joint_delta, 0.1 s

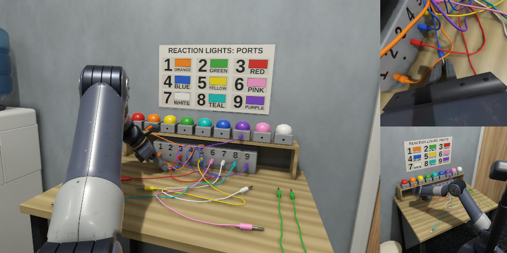R joints -26 52 58 -45 72 100, 656 121 837, 35 -58 -74, -85 -52 0, 14. Torso joints 340. Base. Camera -175 -219 1175, 94 28 -20, 29 -96 3

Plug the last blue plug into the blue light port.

R503500501499497499488 B500500500
